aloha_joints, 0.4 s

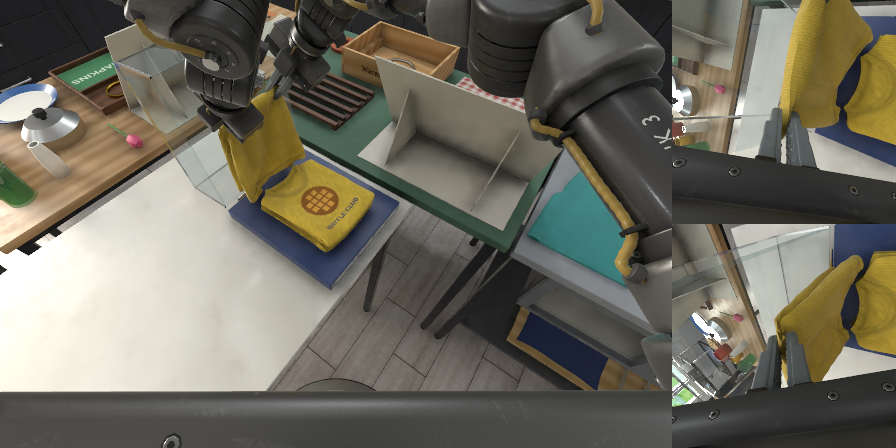R joints 102 -8 -109 44 -44 30 13, 695 121 252, 18 56 -81, -47 -67 -57, 8. L joints 125 7 -130 111 -69 -9 -34, 592 196 252, 53 30 -79, -47 -67 -57, 7. Torso joints 734. Base. Head 0 56. Camera 121 0 618, 56 0 -83, 0 -100 0
[2.188, 0.130, -2.277, 1.938, -1.202, -0.156, -0.586, 0.06, 1.778, -0.141, -1.908, 0.775, -0.764, 0.528, 0.218, 0.07, 0.734, 0.000, 0.000, 0.000, -0.002, 0.977]

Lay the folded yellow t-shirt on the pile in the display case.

[2.174, 0.108, -2.272, 1.951, -1.210, -0.166, -0.546, 0.05, 1.769, -0.097, -1.885, 0.854, -0.763, 0.476, 0.223, 0.06, 0.734, 0.000, 0.000, 0.000, -0.004, 0.976]
